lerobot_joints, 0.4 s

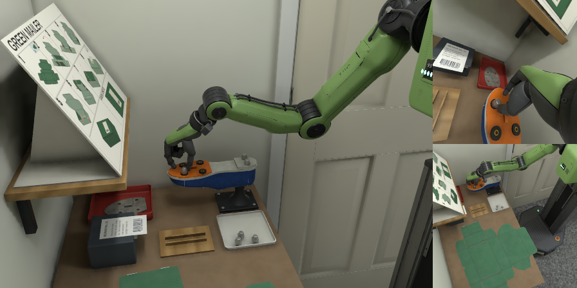R joints 22 21 89 -81 31, 583 -353 936, -2 -1 -100, 83 -56 0, 14, tips 13 25 125, 15 66 125, 6 44 74, -10 40 66. Torso joints 794. Base. Camera 776 566 1494, -28 -84 -46, -95 31 0
{"j1.pos": 22.2, "j2.pos": 20.7, "j3.pos": 89.2, "j4.pos": -80.7, "j5.pos": 31.0, "grip.pos": 15, "thumb_x.pos": 13.4, "thumb_y.pos": 25.4, "thumb_z.pos": 125.0, "index_x.pos": 15.1, "index_y.pos": 65.8, "index_z.pos": 125.3, "middle_x.pos": 6.1, "middle_y.pos": 43.7, "middle_z.pos": 74.2, "ring_x.pos": -9.8, "ring_y.pos": 40.2, "ring_z.pos": 65.8, "t1.pos": 794.1, "forward.pos": 0.0, "left.pos": 0.0, "turn_left.pos": 0.0}

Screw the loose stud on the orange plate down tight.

{"j1.pos": 21.0, "j2.pos": 18.6, "j3.pos": 92.0, "j4.pos": -80.6, "j5.pos": 31.2, "grip.pos": 11, "thumb_x.pos": 17.6, "thumb_y.pos": 29.3, "thumb_z.pos": 123.9, "index_x.pos": 14.6, "index_y.pos": 65.3, "index_z.pos": 124.9, "middle_x.pos": 5.7, "middle_y.pos": 44.0, "middle_z.pos": 73.4, "ring_x.pos": -10.1, "ring_y.pos": 40.1, "ring_z.pos": 65.4, "t1.pos": 794.1, "forward.pos": -0.1, "left.pos": 0.0, "turn_left.pos": 0.0}
